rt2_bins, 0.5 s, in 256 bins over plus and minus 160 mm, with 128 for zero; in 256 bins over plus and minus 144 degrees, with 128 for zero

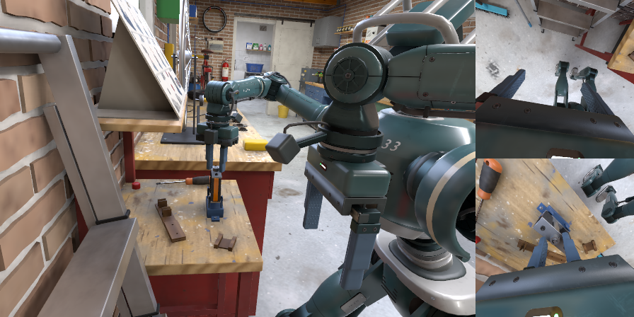R 426 -242 144, 0 0 -100, -84 55 0, 31. L 320 266 227, 0 0 -100, 0 -100 0, 110. Base. Camera 493 573 444, -15 -94 -32, -99 13 6

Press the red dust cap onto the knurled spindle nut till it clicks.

0 125 120 142 128 120 126 154 128 128 128 128 128 128 0 128 128 128
